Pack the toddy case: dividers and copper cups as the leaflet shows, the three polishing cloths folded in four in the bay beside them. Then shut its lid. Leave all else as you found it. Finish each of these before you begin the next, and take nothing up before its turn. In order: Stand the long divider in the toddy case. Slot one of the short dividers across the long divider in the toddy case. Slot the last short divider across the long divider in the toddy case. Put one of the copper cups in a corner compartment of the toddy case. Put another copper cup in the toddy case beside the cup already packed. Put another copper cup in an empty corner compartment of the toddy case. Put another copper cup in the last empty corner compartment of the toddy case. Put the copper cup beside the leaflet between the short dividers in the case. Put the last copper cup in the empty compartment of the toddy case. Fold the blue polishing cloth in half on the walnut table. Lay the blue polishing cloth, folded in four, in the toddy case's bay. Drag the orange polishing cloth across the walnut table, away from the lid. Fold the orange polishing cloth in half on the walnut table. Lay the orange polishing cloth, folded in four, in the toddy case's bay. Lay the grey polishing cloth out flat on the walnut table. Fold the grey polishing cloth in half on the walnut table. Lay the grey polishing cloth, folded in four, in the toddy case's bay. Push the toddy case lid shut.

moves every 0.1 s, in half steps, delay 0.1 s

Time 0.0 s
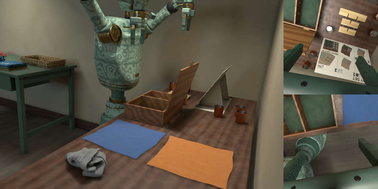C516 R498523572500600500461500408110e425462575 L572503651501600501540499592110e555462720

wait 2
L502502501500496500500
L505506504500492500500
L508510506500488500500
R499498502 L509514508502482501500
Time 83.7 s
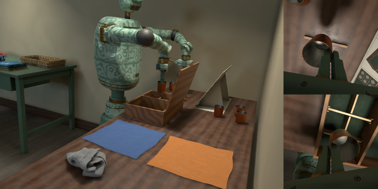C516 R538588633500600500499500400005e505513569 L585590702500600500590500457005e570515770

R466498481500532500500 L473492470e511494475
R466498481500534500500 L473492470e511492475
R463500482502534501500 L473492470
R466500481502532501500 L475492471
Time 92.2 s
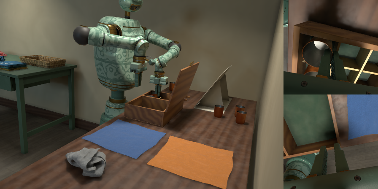C516 R501578566500600500457500410016e430515550 L534610632500600500590499457005e563534696

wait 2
L499502502
L499504502
L499506502
L500506500
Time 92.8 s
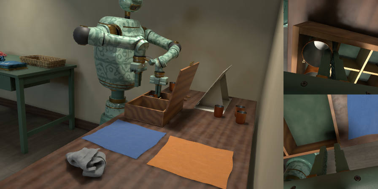C516 R501579566500600500457500410016e430515550 L534610632500600500590500457005e563535696

L500506500
L499498502
L499498502
hold
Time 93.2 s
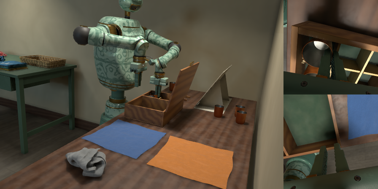C516 R501579566500600500457500410016e430515550 L534611633500600500590500457005e563535696

hold
hold
hold
L500500500500500500511
hold
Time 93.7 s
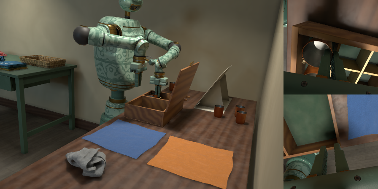C516 R501578566500600500457500410016e430515550 L534611632500600500590500457016e563535696

hold
L499498502
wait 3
L500482500
L500464500
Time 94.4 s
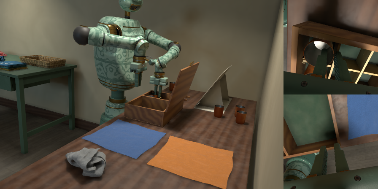C516 R501579566500600500457500410016e430515550 L534611633500600500590500457016e563534696

L500442503
L502432510
L511440530
L521456555
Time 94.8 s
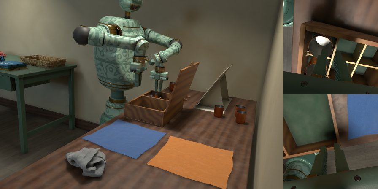C516 R501579566500600501457501410016e430515550 L535599634500600499590499457016e567527698

L530478578
L536492591502500501503
L539500596
L541500597
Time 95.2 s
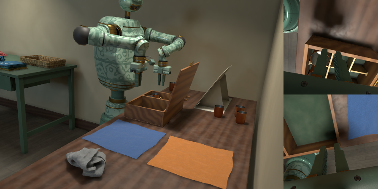C516 R501579566500600501457501410016e430515550 L541595650500600500590500457019e574524715

L541502600
L541502600501500498500
L539500599
L539500599e497482608
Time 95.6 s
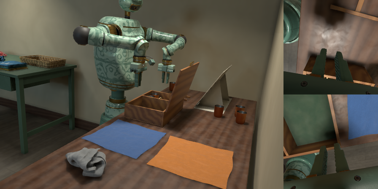C516 R501578566500600501457501410016e430515550 L550595670500600499590500457019e578522738

L539502599e490478610
L539500599500500500503
L539500599
L541500597
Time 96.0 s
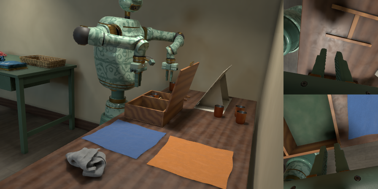C516 R501579566500600501457501410016e430515550 L558595690500600499590500457022e574518761

L541500597
L539500599503500500500
L539500599e445488587
L538500598503500500503e441486581
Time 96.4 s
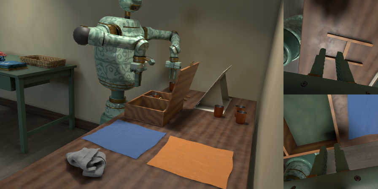C516 R501578566500600501457501410016e430515550 L567595710500600499590500457022e563516782

L538500598
L537500595
L532506580
L523514559
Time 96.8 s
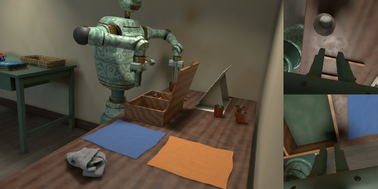C516 R501578566500600501457501410016e430515550 L575595730500600500590500457025e551516796

L514522533
L505526512
L500518500
hold
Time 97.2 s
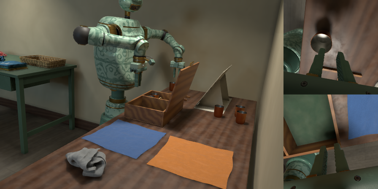C516 R501578566500600500457500410016e430515550 L577600736500600500590500457025e549517797

hold
L500498500
L499500502
L490504505
L479508509
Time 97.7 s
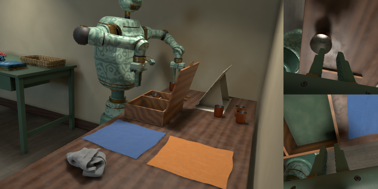C516 R501578566500600500457500410016e430515550 L577600736500600500590500457025e549517797

L467512514498498499500
L458518519
L458524519
L463528516
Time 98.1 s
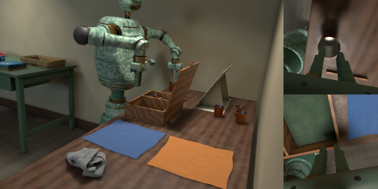C516 R501578566500600500457500410016e430515550 L570603739501600500591499458025e544518801

L475538511
L488544505
L499540502
L500528500
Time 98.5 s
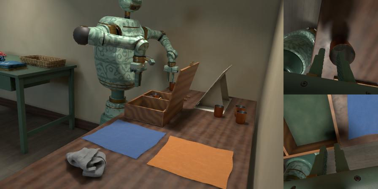C516 R501578566500600500457500410016e430515550 L565611741500600500590500457025e545520800

hold
hold
L500500500
L500500500
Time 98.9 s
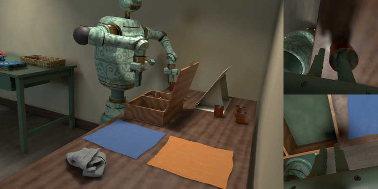C516 R501578566500600500457500410016e430515550 L565614741500600500590499457025e545521800

hold
hold
L500500500500500500495
hold
L500500500500500500495
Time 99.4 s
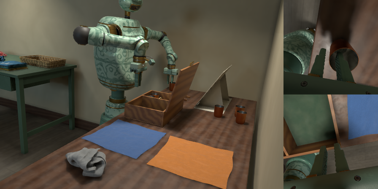C516 R501578566500600500457500410016e430515550 L566614741500600500590499457020e546521800

L499498502
L499498502500500500495
hold
L500500500500500500497
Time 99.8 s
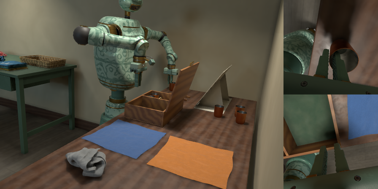C516 R501578566500600500457500410016e430515550 L565614741500600500590500457010e545521800

hold
L498500499500500500497
hold
hold
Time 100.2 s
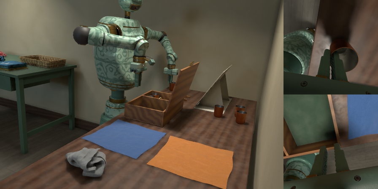C516 R501578566500600500457500410016e430515550 L566614741501600500591499458005e545521800

L499500502499500502505
hold
hold
L500502500502500501500
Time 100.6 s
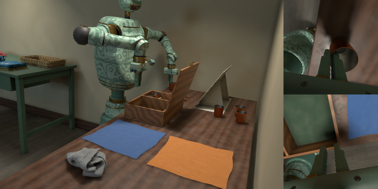C516 R501578566500600500457500410016e430515550 L566614741500600499590499457005e545521800

hold
hold
L500484500
L503466497
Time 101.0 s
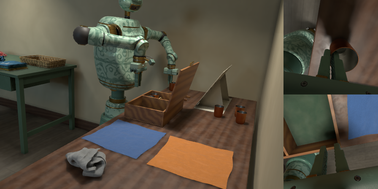C516 R501578566500600500457500410016e430515550 L565613741500600500590500457005e545520800

L505442494
L503426490
L504420480
L503426466
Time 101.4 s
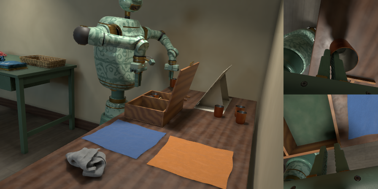C516 R501578566500600500457500410016e430515550 L566601740500600500591500458005e542518802

L501450440e548482468
L498474416
L498486401
L494492395
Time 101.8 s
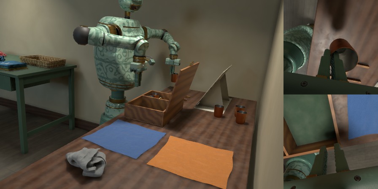C516 R501578566500600500457500410016e430515550 L566592726500600500591500457005e556515791

L493494397
L493494397
L493494394
L493494394
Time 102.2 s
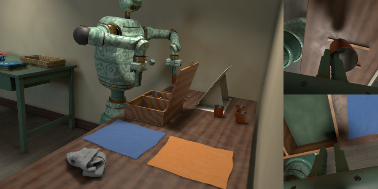C516 R501578566500600500457500410016e430515550 L565591705500600500590500457005e570515771

L492494396e541500396
L493492397
L493492397
L494492395497500500500
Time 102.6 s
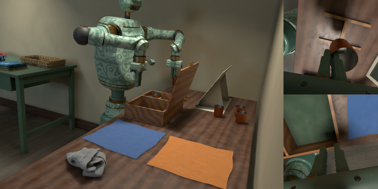C516 R501578566500600500457500410016e430515550 L563590683500600501591500458005e577515749

L493494397
L493494397
L495494398
L496492397
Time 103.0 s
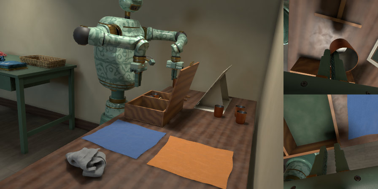C516 R501578566500600500457500410016e430515550 L562588662500600500590500457005e577517728

L493494397
L489496399
L483498399
L482498401
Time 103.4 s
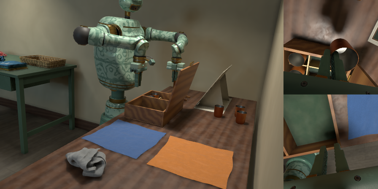C516 R501578566500600500457500410016e430515550 L560588640500600500590500457005e572518707

L483498412
L486500427
L491508455
L498516480499500502500
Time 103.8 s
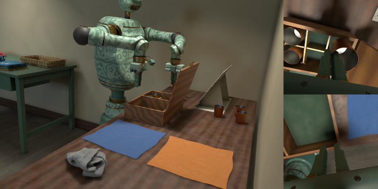C516 R501579566500600500457500410016e430515550 L556588623500600500590500457005e565519693

L503514497
hold
hold
hold
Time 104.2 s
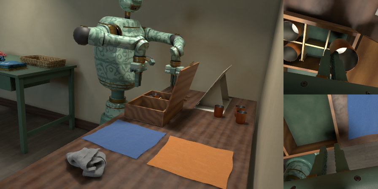C516 R501579566500600500457500410016e430515550 L556590622500600500590500457005e564521693

L503508500
L504520501
L504534501
L502542501
L500548500
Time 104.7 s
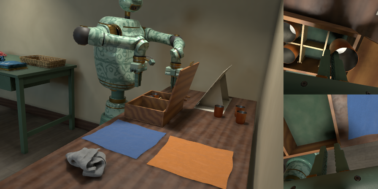C516 R501579566500600500457500410016e430515550 L557595622499600500590500457005e563525692

L500548500
L502548501
L499546502
L499536502
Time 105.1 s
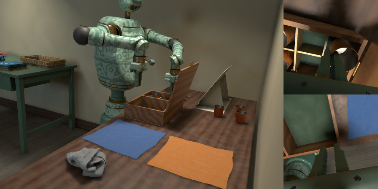C516 R501579566500600500457500410016e430515550 L557605622499600500590500457005e561531691

L500522500
L500510500
hold
hold
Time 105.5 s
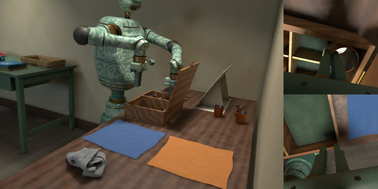C516 R501578566500600500457500410016e430515550 L557610622500600500590500457005e561533691

L499498502
L499502502
L500504500
L500506500
L500506500
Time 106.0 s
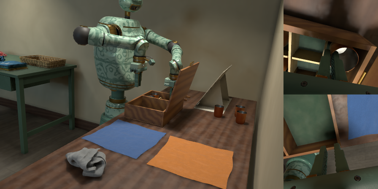C516 R501579566500600500457500410016e430515550 L557611622500600500590500457005e560534691

L499506502
L499498502
hold
hold
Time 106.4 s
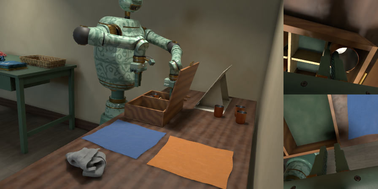C516 R501579566500600501457500410016e430515550 L557611622500600500590500457005e560534691

hold
hold
hold
L500500500500500500511
hold
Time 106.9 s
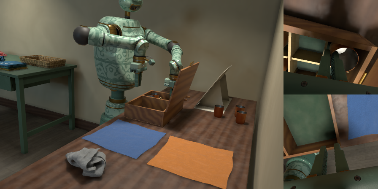C516 R501579566500600500457500410016e430515550 L557611622500600500590500457016e560534691

hold
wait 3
L500484503
L497466503
L495444506
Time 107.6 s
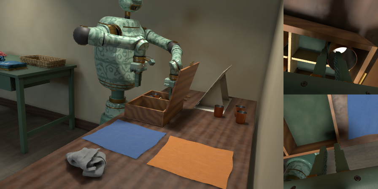C516 R501579566500600501457500410016e430515550 L557609622500600500590500457016e561532692

L492430506
L495420506501504498500
L496420505503508497500
L500428503504514495500
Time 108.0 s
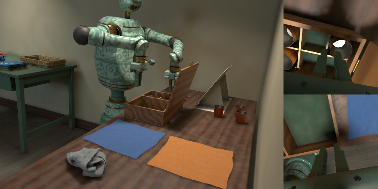C516 R501578566500600501457500410016e430515550 L556595623500600500590499456016e564522693

L506440502505522494503
L510450501506528492500
L511454499505532491500
L513456498506532490500
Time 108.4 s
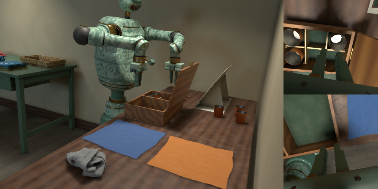C516 R501579566500600500457500410016e430515550 L557583623506600503581497442019e564513692

L513456498506532490500
L514456499508532491500
L514454499508532491503
L513454498506532490500
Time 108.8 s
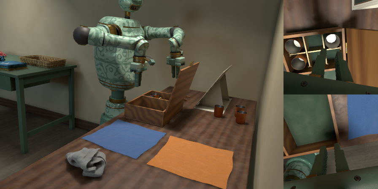C516 R501579566500600500457500410016e430515550 L560573623514599505565495424019e562504690

L513456498506532490500
L513456498505532491500
L515456497506532492500
L515456497506532490500
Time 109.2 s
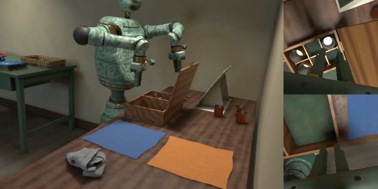C516 R501579566500600500457500410016e430515550 L563564622521598505545495411022e560497690

L513454498506532490503
L513454498506532490500
L513456498506532490500
L511462496506528492500
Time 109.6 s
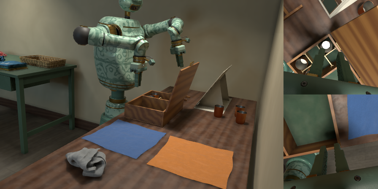C516 R501578566500600500457500410016e430515550 L566555621530595504523497403025e557490690

L510466498505524494500
L507474498502516494500
L506482500501510496500
L503492500501506498500
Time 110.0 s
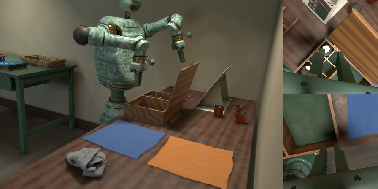C516 R501579566500600500457500410016e430515550 L568549620535594502508499400025e556486691

hold
hold
hold
L499498502
R499490502e499494502 L499488502e497488500
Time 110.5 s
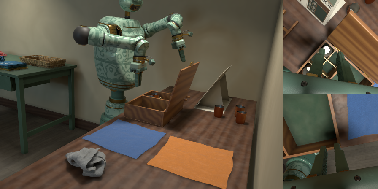C516 R501579566500600500457500410016e430515550 L569548620535594502506500400025e556486691

R498474499e497482500 L499472502e492472501
R497456500e496472502 L497456500498500499500e489456501
R499448502498500499500e497466503 L497450500e486452501
R499454502e499464502 L499452502e489454501
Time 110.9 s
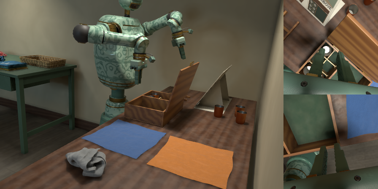C516 R501572566500600501457501410016e430510551 L568542620535594501506499400025e554478691

R500458500e500464500 L500460503e490460499
R500464500e502468501 L500466500e493464499
R500462500e502468501 L500462500e491462498
R498460499e502466501 L500460500e491460498
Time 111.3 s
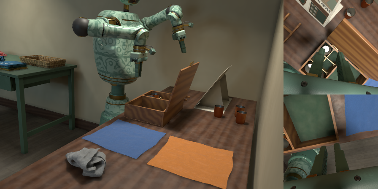C516 R501564566501600500457501410016e430503551 L568533620535594501506499400025e552470691

R500460500500500500500e502466501 L499462502e493462499
R499464502e502468501 L499464502e493462499
R500470500e502472501 L502470501e494464498
R500482500e502480501 Le495476496
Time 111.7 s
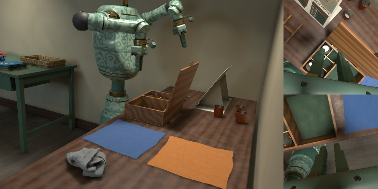C516 R501556566500600501457501410016e430496551 L568525620535594501506499400025e550462691

L500496500
hold
hold
hold
